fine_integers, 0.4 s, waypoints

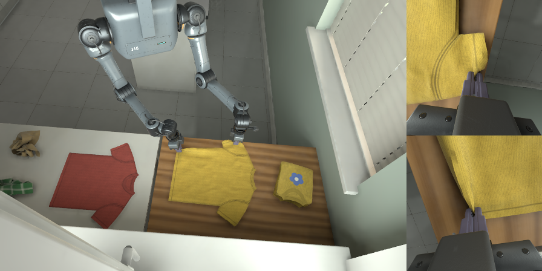R 468 14 806, 9 19 -98, 90 -44 0, 5. L 532 335 805, 0 0 -100, -89 45 0, 4. Base. Camera 1164 -182 2093, -48 23 -84, 36 93 5
46761,1430,80612,-25663,-15923,-2731,465,53180,33462,80465,16478,-26746,-48,369,0,0,0

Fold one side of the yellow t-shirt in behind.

43225,1360,80724,-25991,-16006,-2099,667,49634,33463,80687,16542,-26716,-57,0,-2,-1,-1
